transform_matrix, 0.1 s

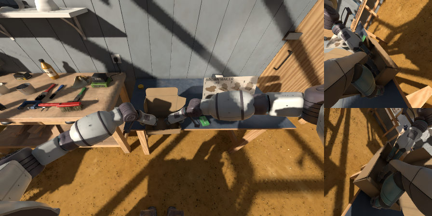R 600 -96 829, 35 -8 -93, -6 99 -11, 59, tips 21 17 153, 28 97 154, 6 96 155. L 585 100 846, 42 15 -90, -6 99 14, 39, tips 22 -28 153, 29 -88 155, 6 -87 154. Base. Head 0 49. Camera 139 0 1517, 66 0 -75, 0 -100 0
right matrix: -0.935 -0.055 0.351 0.600 -0.089 0.993 -0.081 -0.096 -0.344 -0.107 -0.933 0.829; gripper: 0.059; thumb: 0.021 0.017 0.153; index: 0.028 0.097 0.154; middle: 0.006 0.096 0.155
left matrix: -0.905 -0.056 0.421 0.585 0.007 0.989 0.147 0.100 -0.425 0.136 -0.895 0.846; gripper: 0.039; thumb: 0.022 -0.028 0.153; index: 0.029 -0.088 0.155; middle: 0.006 -0.087 0.154
base: 0.000 0.000 0.000
head: -0.001 0.849

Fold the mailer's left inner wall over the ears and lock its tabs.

right matrix: -0.936 -0.050 0.348 0.602 -0.098 0.988 -0.121 -0.101 -0.338 -0.147 -0.930 0.814; gripper: 0.058; thumb: 0.021 0.019 0.153; index: 0.030 0.101 0.155; middle: 0.006 0.095 0.155
left matrix: -0.906 -0.056 0.419 0.587 0.007 0.989 0.148 0.101 -0.422 0.137 -0.896 0.840; gripper: 0.032; thumb: 0.021 -0.032 0.153; index: 0.030 -0.088 0.155; middle: 0.006 -0.082 0.154
head: 0.001 0.848
